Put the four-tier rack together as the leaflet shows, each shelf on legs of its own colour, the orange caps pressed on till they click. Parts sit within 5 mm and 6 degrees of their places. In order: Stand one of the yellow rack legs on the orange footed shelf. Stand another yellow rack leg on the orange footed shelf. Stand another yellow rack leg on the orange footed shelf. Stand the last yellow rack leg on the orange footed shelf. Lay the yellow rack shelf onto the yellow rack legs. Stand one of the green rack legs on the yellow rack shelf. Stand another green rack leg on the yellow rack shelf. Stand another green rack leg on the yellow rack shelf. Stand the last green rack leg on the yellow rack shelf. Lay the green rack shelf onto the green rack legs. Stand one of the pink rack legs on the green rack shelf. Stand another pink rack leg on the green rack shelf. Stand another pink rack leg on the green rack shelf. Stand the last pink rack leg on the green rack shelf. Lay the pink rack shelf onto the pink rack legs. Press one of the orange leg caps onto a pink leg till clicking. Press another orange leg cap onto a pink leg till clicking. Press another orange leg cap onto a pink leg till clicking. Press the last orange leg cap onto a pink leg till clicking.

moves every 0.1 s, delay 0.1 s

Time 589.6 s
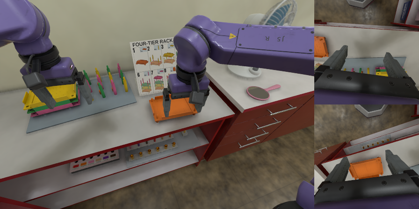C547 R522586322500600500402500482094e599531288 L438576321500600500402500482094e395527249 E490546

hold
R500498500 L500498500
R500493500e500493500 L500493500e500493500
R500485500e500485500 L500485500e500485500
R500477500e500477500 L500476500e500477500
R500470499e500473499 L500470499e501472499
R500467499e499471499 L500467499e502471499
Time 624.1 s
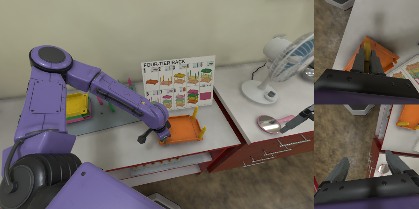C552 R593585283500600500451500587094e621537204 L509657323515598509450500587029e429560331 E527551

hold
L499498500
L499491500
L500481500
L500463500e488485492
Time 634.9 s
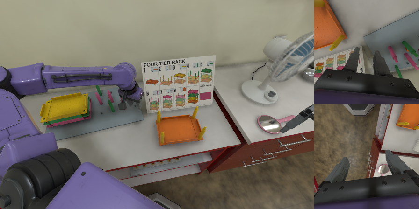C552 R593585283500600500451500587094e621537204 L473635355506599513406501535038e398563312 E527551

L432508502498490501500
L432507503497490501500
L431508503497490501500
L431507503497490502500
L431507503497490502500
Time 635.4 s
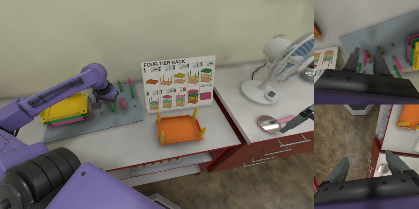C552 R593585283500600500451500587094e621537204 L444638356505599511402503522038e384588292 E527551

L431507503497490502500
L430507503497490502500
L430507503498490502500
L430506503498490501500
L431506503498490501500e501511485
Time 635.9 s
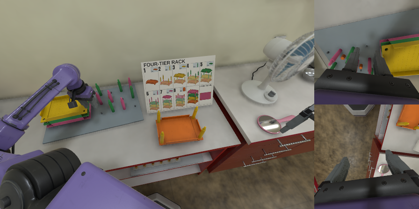C552 R593585283500600500451500587094e621537204 L415641358503600508400502508038e382599278 E527551

L431506503497489501500e502509490
L431506503497489501500e502507495
L431506503498490501500e501503499
L431507503498490501500e501501503
L431506503498490502500e500497507
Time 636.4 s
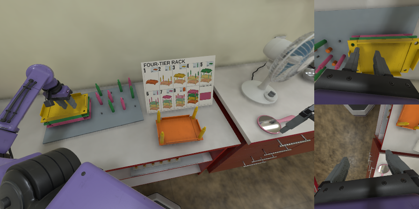C552 R593585283500600500451500587094e621537204 L389643359502600505400502494038e382603274 E527551

L430506503498490502500e501496512
L431506503498490502500e501494516
L433506504498490501500e501490521
L437505503498490501500e501486524
L448504502499492501500
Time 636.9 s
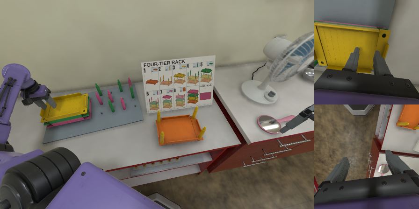C552 R593585283500600500451500587094e621537204 L358646360501600501402501479038e383600279 E527551

L462502501499494502500
L478501500
hold
hold
hold
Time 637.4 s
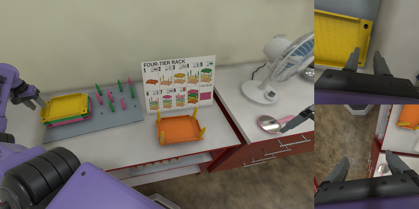C552 R593585283500600500451500587094e621537204 L346647361500600500404500472038e383596286 E527551

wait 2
L499504501
L499509501500500499500
L500514501
L500517501
L500517500
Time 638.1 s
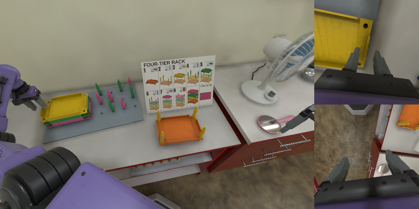C552 R593585283500600500451500587094e621537204 L345649361500600500404500472038e383596286 E527551

L500513500
L500507499
L500503499
hold
L500500500500500500462
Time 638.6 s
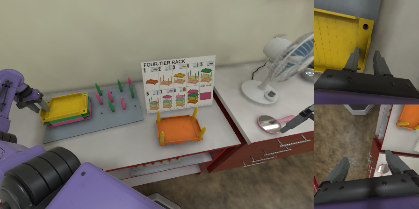C552 R593585283500600500451500587094e621537204 L345654361500600500404500472038e384596286 E527551

hold
hold
hold
L500498500
L501491500
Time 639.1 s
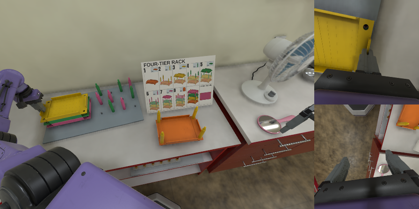C552 R593585283500600500451500587094e621537204 L345654361500600500404500472004e384596287 E527551

L504482499e500502496
L518471497501501500500
L533463495
L550466492500501500500
L561474489499502499500e497509477
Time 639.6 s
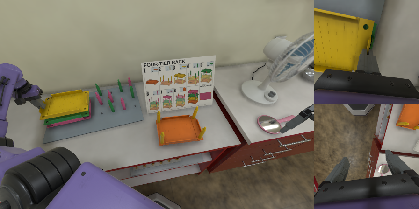C552 R593585283500600500451500587094e621537204 L352645360499600501404499473004e383598283 E527551

L568485488
L571492488499502498500
L572495489499502498500
L572496488499502498500e498499490
L573495488500502498500
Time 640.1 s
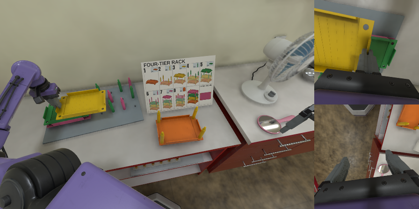C552 R593585283500600500451500587094e621537204 L380639356498600501403499475004e381600273 E527551

L573495488500502498500
L573496488500502498500
L573496488499502498500e498489510
L573496487499503499500e499488516
L573496488e500486522
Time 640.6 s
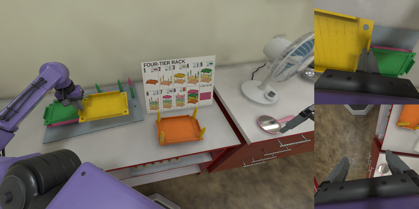C552 R593585283500600500451500587094e621537204 L410637351499600501402499478004e380597273 E527551

L573496487
L573496488500502498500
L573497487500503498500
L572498487
L572499487499502498500
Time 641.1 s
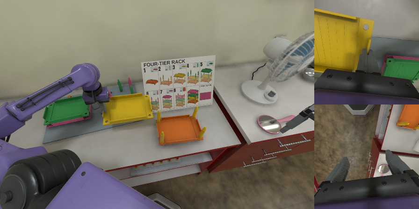C552 R593585283500600500451500587094e621537204 L438636347499600501402499481004e381588286 E527551

L572499487499502498500
L572499488499502499500
L572499488500502499500
L573500488500502499500
L572500488500502498500
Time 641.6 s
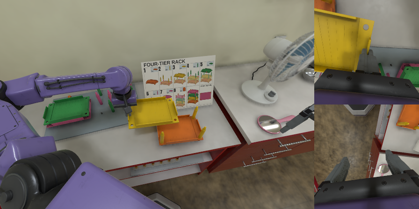C552 R593585283500600500451500587094e621537204 L471635342498600500401498484004e393570308 E527551

L571500488500502498500
L568500488500502498500
L556500490500502498500
L541500492e538492516
L524500495
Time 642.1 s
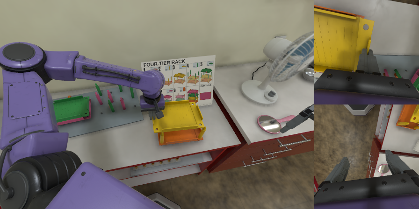C552 R593585283500600500451500587094e620537204 L498636338499600500401499486004e418555325 E527551

hold
hold
hold
hold
hold
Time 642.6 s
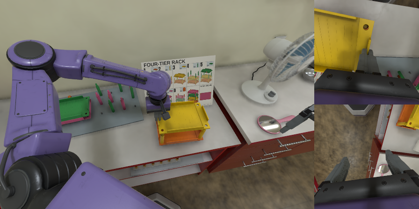C552 R593585283500600500451500587094e621537204 L502636337500600500401500487004e423555327 E527551

L501505500500500498500
L501510501
L500516501500500498500
L500519501
L500519499
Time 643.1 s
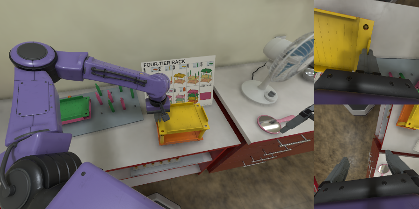C552 R593585283500600500451500587094e621537204 L503640337501600500401501487004e423556328 E527551

L500517499
L500511499
hold
hold
hold
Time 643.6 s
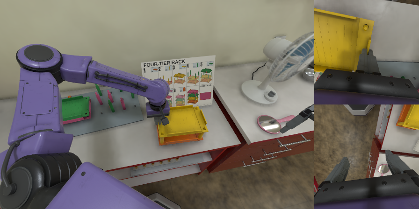C552 R593585283500600500451500587094e621537204 L503645337501600500401501487004e424558329 E527551

hold
L500501500500500500535
hold
hold
hold
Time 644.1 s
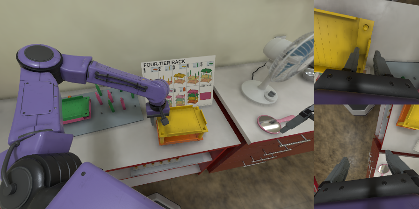C552 R593585283500600500451500587094e621537204 L502645337501600500401501487039e424559329 E527551

L500498500
L500492501
L498484502
L489475506e483496492
L477471512500499500500e472498487
L462478520500498500500e461505482
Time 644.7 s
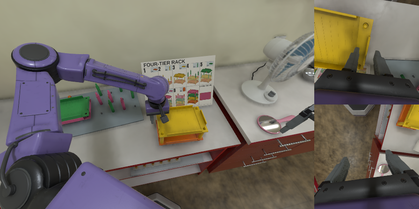C552 R593585283500600500451500587094e621537204 L501641338501600500401501487039e422557327 E527551

L450491527500497500500e457513479
L443502530500496501500e456520477
L441506532500496501500
L441508532
L441508532500497501500
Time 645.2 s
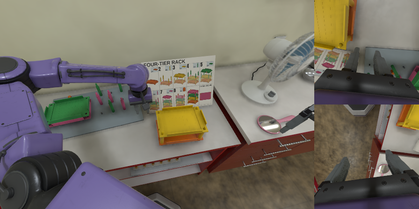C552 R593585283500600500451500587094e621537204 L482636348502600501402502483039e405563318 E527551

L441508531500497501500
L441508531500496501500
L441508532500496501500
L441509532500496502500
L442509531
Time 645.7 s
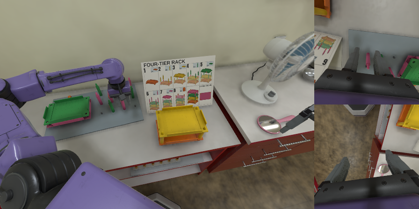C552 R593585283500600500451500587094e621537204 L457639362502600500402502478039e393571308 E527551

L445508529500497501500
L455506524
L468505517500498501500
L482503510
hold
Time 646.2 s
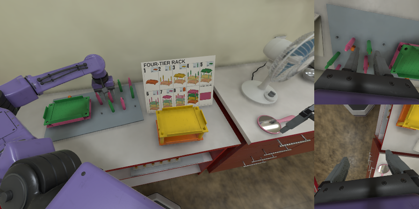C552 R593585283500600500451500587094e621537204 L437642372501600500403501475039e390574304 E527551

hold
hold
hold
L500505499
L500513499
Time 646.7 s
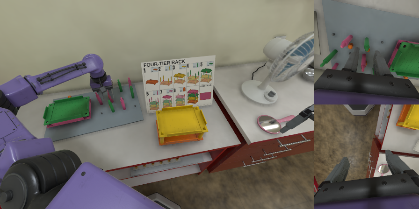C552 R593585283500600500451500587094e621537204 L434643374500600500403500474039e390574304 E527551

L500526499
L500536500
L500539500
L500536500501500500500
L500527500
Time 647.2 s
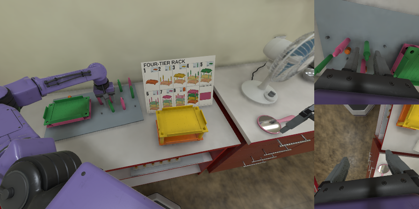C552 R593585283500600500451500587094e621537204 L434655374500600500403500474039e391574306 E527551

L500518499
L500509499
hold
L500501500
L500500500500499500462
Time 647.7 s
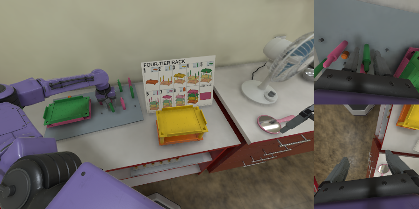C552 R593585283500600500451500587094e621537204 L434661374500600501403500474039e393574308 E527551

hold
hold
hold
L500499500
L500493500
L500485500
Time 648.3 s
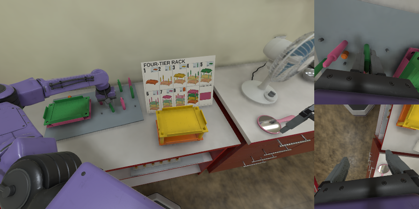C552 R593585283500600500451500587094e621537204 L434661374500600501404500473017e393574308 E527551

L502471499500501500500
L506460498
L520457492500503500500
L536460486499504500500
L551467481499506500500e509490512
